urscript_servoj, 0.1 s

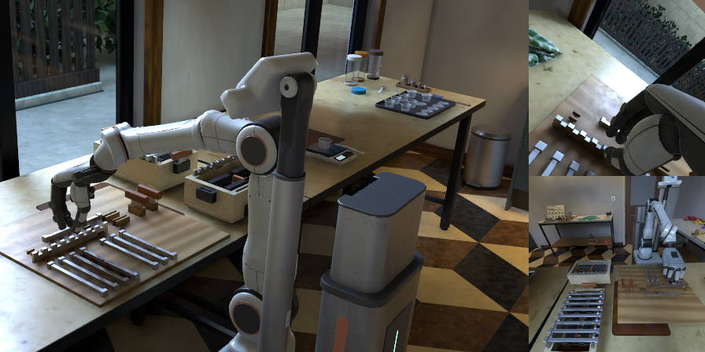R joints 1 -3 113 -9 33 -8, 633 10 75, 7 0 -100, 100 -2 7, 15, tips 22 49 176, 34 85 178, 9 84 178, -14 57 94, -31 55 85. Torso joints 237. Base. Camera -575 1062 867, 49 -79 -38, -83 -55 8
servoj([0.0188, -0.0467, 1.9722, -0.1525, 0.5778, -0.1449])
rq_move(228)
set_thumb([0.022, 0.049, 0.176])
set_index([0.034, 0.085, 0.178])
set_middle([0.009, 0.084, 0.178])
set_ring([-0.014, 0.057, 0.094])
set_little([-0.031, 0.055, 0.085])
set_torso([0.237])
set_base([0.000, 0.000, 0.0000])

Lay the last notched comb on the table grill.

servoj([0.0201, -0.0349, 1.9941, -0.1410, 0.5384, -0.1367])
rq_move(226)
set_thumb([0.022, 0.048, 0.176])
set_little([-0.030, 0.055, 0.085])
set_base([0.000, 0.000, -0.0001])
